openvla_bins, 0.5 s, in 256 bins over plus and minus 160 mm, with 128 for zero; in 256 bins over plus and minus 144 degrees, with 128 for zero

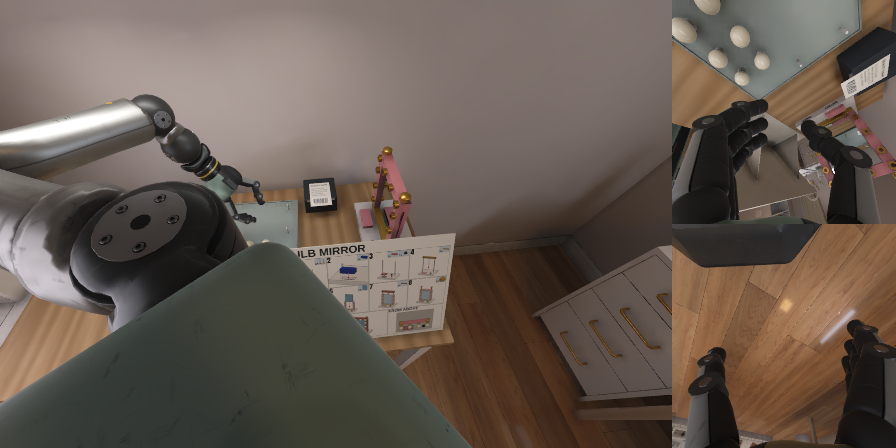R 263 922 700, 8 67 74, 73 -54 42, 126, tips 0 -79 143, 23 77 145, 0 78 144, -23 78 145. L -234 -44 730, 45 55 70, 53 -80 29, 38, tips 0 29 144, 23 -27 146, 0 -26 146, -23 -27 146. Base. Head 49 53. Camera 1526, 0 -60 -80

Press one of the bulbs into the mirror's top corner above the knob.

128 128 128 128 128 128 255 128 128 128 128 128 128 128 128 128 128 128 128 39 194 142 122 126 126 84 128 128 128 128 127 129 128 126 129 128 127 128 128 128 128 128 128
